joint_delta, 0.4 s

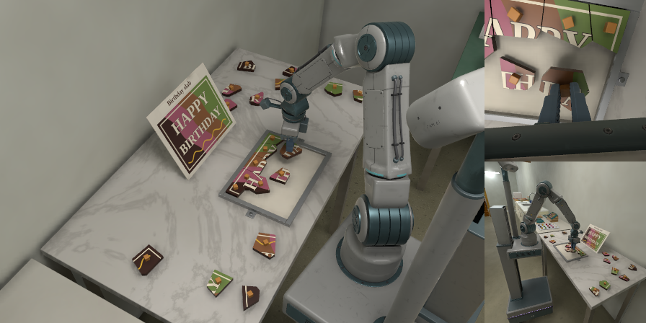R joints 50 28 27 119 -21 37 -33, 442 -201 70, 1 0 -100, 40 -92 1, 12. Torso joints 541. Base. Camera -106 705 1124, 43 -53 -73, -78 -63 0

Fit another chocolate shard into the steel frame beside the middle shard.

R507511516532459469496499 B500500500
